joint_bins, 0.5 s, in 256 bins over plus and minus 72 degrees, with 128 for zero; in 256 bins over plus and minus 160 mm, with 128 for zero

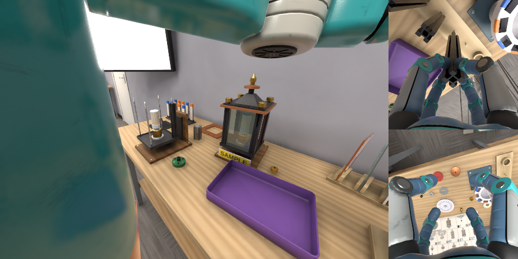R joints 64 94 -31 137 119 -101 26, 275 -328 1151, 1 0 -100, 78 63 0, 60, tips 0 -36 123, 36 0 123, 0 37 123, -37 0 123. L joints 86 7 -70 60 -99 90 -11, 478 -56 974, 1 1 -100, 17 -98 -1, 11, tips 0 12 122, 12 0 122, 0 -13 122, -13 0 122. Torso joints 496. Base. Head 57 24. Camera 126 78 1124, 49 77 -41, 84 -54 0

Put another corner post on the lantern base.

128 128 128 128 128 128 128 120 128 128 128 128 128 128 128 128 128 128 128 128 121 158 133 169 131 136 154 0 128 128 128 128 128 128 128 128 128 128 128 128 129 128 128 128 128 128
